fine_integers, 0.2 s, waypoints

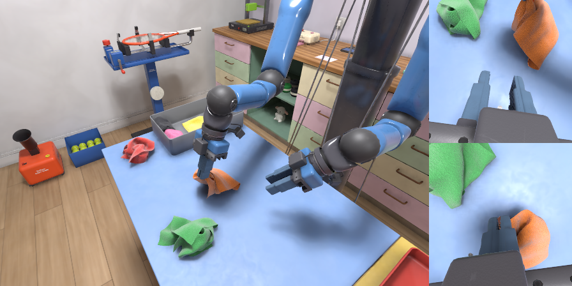R 620 -26 119, 33 3 -94, 9 -100 0, 3. L 497 127 133, 54 -52 -66, -69 -72 0, 28. Base. Camera 850 402 607, -42 -66 -62, -83 56 -3
61977,-2553,11887,-30817,-1419,-5227,294,49734,12687,13263,24286,-9693,10938,2756,0,0,0

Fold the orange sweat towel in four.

61203,-2860,15351,-30448,-1520,-6605,30,49720,12685,13263,24289,-9694,10940,2756,-5,-4,1
